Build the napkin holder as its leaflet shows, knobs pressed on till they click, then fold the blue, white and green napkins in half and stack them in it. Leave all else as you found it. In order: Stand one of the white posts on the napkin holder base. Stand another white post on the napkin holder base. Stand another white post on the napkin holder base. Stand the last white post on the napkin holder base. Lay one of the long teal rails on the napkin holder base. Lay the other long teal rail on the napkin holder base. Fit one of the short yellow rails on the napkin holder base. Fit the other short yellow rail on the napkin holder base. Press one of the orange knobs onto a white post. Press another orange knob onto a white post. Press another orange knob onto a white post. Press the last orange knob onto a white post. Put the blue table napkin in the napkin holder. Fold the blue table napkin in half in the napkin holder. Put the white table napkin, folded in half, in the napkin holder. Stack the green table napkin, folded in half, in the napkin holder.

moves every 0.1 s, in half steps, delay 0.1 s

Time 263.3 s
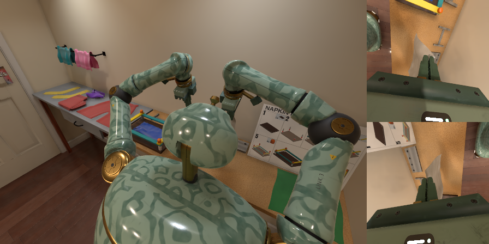C534 R546596398515595526452530417002e585561330 L504596426516595526548469582002e431577413

L498498498
hold
hold
hold
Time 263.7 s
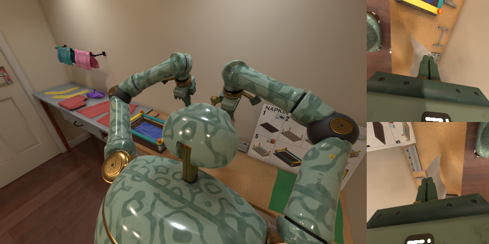C534 R546596398515595527452531418002e584561331 L504596426515595526548469582002e430577413

hold
hold
hold
hold
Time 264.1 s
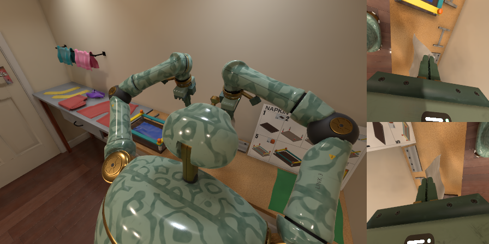C534 R546596398515595527452531418002e584561331 L504596426516595526548470582002e430577413

hold
hold
hold
hold
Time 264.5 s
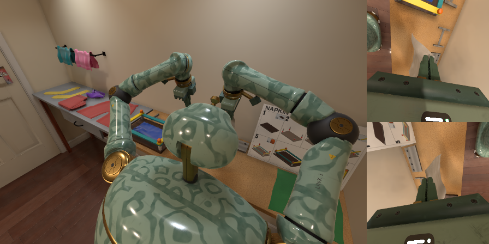C534 R546596398515595527452531418002e585561331 L504596426516595526548470582002e430577413

hold
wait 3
B500502500
B500508500
R498500500500500498500 B500516500
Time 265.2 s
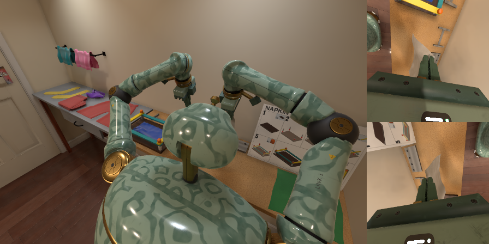C534 R546596398515595527452531418002e584561331 L504596426515595526548470582002e430577413

B500524500
B500532500
B499538500
R498498500 B499544500
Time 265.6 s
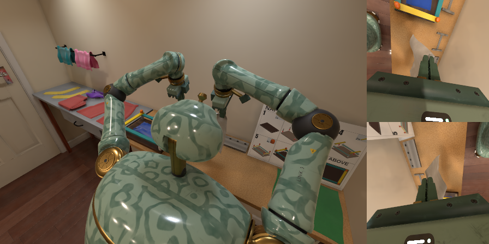C534 R538596403516595527452531418002e575561336 L495596431515595526548469582002e421577419

B500549500
B500553501
B499556501
B499558500
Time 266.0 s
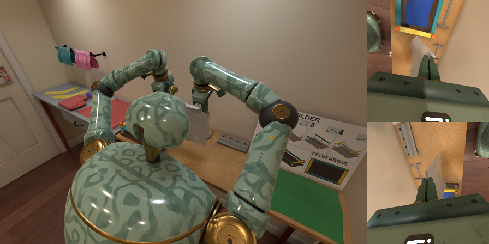C534 R522596413516595527452531418002e557561347 L479596441515595526548469582002e403577429

B500559500
B500559500
B499558500
B499556501
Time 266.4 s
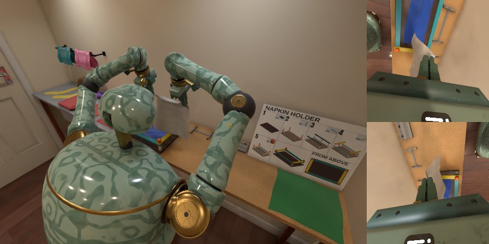C534 R497596428516595527453531418002e535561361 L454596456515595526548470582002e380577443

B500552501
B500548500
B499543500
L500498498 B499537500
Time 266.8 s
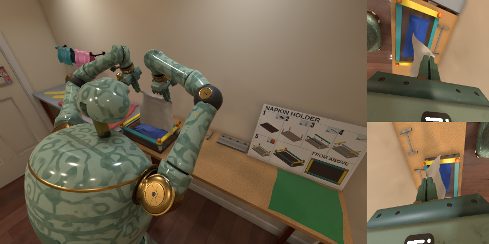C534 R476596440516595527453531418002e515561373 L434596468516595526548470582002e360577455

B500530500
B500523500
B500515500
B500507500
